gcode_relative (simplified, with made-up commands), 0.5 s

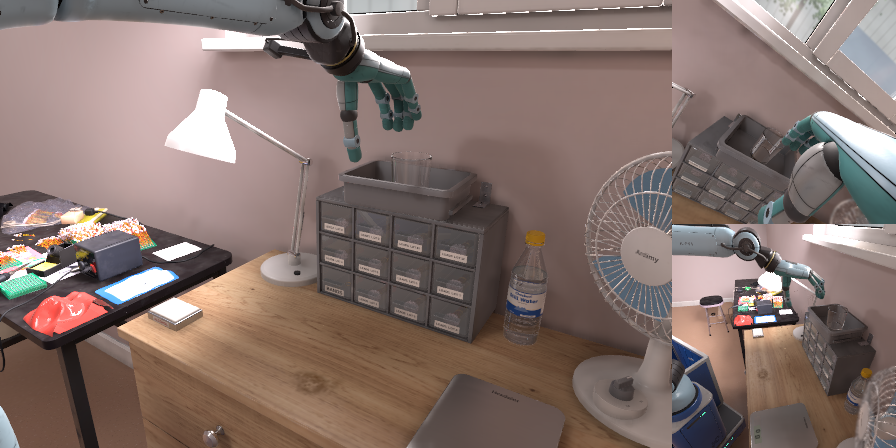R 702 402 386, 22 20 -95, 71 64 30, 97, tips 17 -2 148, 25 113 149, 5 113 149, -15 113 145, -33 114 127. Camera 490 -353 518, 18 92 -35, 98 -19 0

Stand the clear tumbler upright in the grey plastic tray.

M2
